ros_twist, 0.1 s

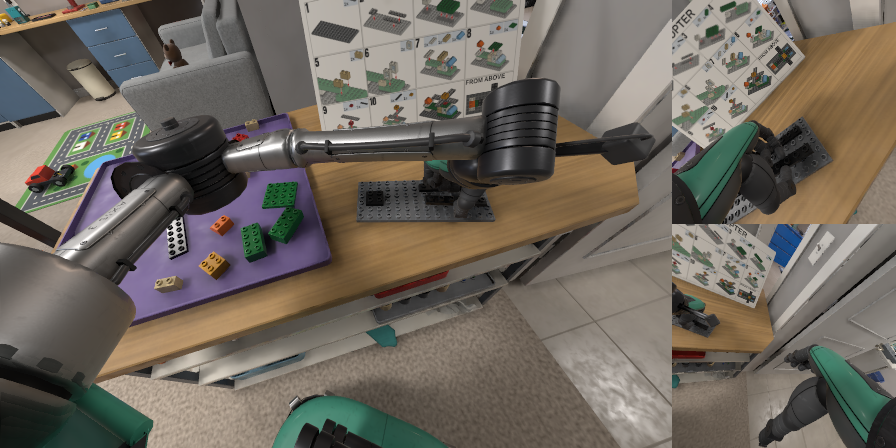R 390 -303 278, 0 0 -100, 100 -1 0, 96, tips 15 -12 123, 21 106 124, 4 106 125, -13 107 122, -28 104 102. L 542 -18 20, -1 -1 -100, -97 -24 1, 4, tips 18 -33 107, 18 -59 108, 7 -45 63, -10 -43 56, -22 -42 51. Base. Camera 234 32 347, 53 30 -79, 34 -93 -13

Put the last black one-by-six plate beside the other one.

right_twist: {linear: {x: 0.000, y: 0.000, z: 0.000}, angular: {x: 0.00, y: 0.00, z: 0.00}}
right_gripper: {position: 0.096}
right_thumb: {thumb_x: 0.000, thumb_y: 0.000, thumb_z: 0.000}
right_index: {index_x: 0.000, index_y: 0.000, index_z: 0.000}
right_middle: {middle_x: 0.000, middle_y: 0.000, middle_z: 0.000}
right_ring: {ring_x: 0.000, ring_y: 0.000, ring_z: 0.000}
right_little: {little_x: 0.000, little_y: 0.000, little_z: 0.000}
left_twist: {linear: {x: -0.002, y: 0.002, z: -0.005}, angular: {x: 0.00, y: 0.00, z: 0.00}}
left_gripper: {position: 0.000}
left_thumb: {thumb_x: 0.000, thumb_y: 0.000, thumb_z: 0.000}
left_index: {index_x: 0.000, index_y: 0.000, index_z: 0.000}
left_middle: {middle_x: 0.000, middle_y: 0.000, middle_z: 0.000}
left_ring: {ring_x: 0.000, ring_y: 0.000, ring_z: 0.000}
left_little: {little_x: 0.000, little_y: 0.000, little_z: 0.000}
cmd_vel: {linear: {x: 0.000, y: 0.000}, angular: {z: 0.00}}
